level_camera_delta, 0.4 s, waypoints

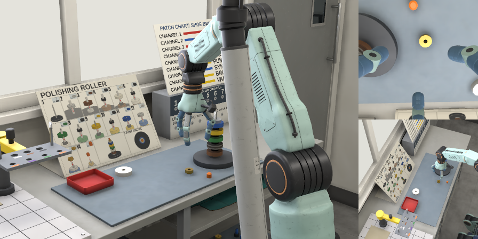R 43 526 1517, 0 100 0, -98 0 -20, 82, tips 0 -49 147, 42 24 147, -42 24 147. Base. Camera 1457, 0 29 96, 100 0 0

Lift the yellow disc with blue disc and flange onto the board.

R540430550500558499501t500500500i500500500m500500500 B500500500
